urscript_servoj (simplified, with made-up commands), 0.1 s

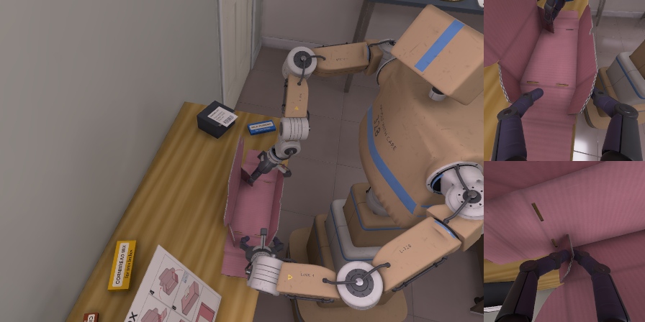R joints 95 -2 -121 90 -66 -24 124, 463 -107 44, 47 -10 -88, 47 87 15, 0, tips 0 1 141, 0 12 147. L joints 67 29 -78 53 -64 32 107, 452 144 48, -8 -76 -64, -100 9 1, 71, tips 0 46 146, 0 -43 147. Torso joints 505. Base. Camera 545 668 1067, -4 -64 -77, -100 5 1
right: servoj([1.6518, -0.0353, -2.1092, 1.5642, -1.1594, -0.4241, 2.1619])
right: rq_move(255)
right: set_thumb([0.000, 0.001, 0.141])
right: set_index([0.000, 0.012, 0.147])
left: servoj([1.1780, 0.5111, -1.3604, 0.9326, -1.1202, 0.5617, 1.8666])
left: rq_move(111)
left: set_thumb([0.000, 0.046, 0.146])
left: set_index([0.000, -0.043, 0.147])
set_torso([0.505])
set_base([0.000, 0.000, 0.0000])

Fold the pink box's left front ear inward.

right: servoj([1.6515, -0.0371, -2.1082, 1.5616, -1.1604, -0.4226, 2.1610])
right: set_thumb([0.000, 0.021, 0.127])
right: set_index([0.000, -0.034, 0.112])
left: servoj([1.1773, 0.5124, -1.3593, 0.9339, -1.1202, 0.5607, 1.8675])
left: rq_move(138)
left: set_thumb([0.000, 0.037, 0.146])
left: set_index([0.000, -0.036, 0.147])
set_base([0.000, 0.000, 0.0001])
